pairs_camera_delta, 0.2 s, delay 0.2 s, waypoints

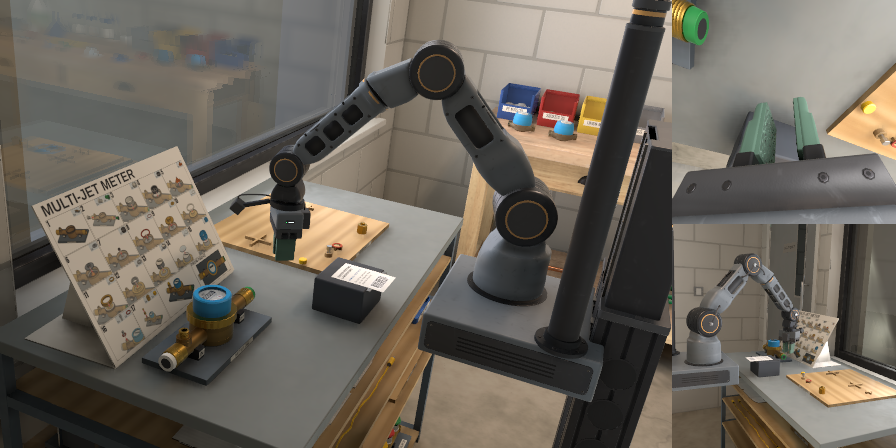R -109 57 1381, -10 92 38, -22 -39 89, 21. Base. Camera 694, 10 -92 -38

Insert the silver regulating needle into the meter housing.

position x=+45 y=-13 z=+87 rotation rx=+0.5 ry=+0.7 rz=+0.1
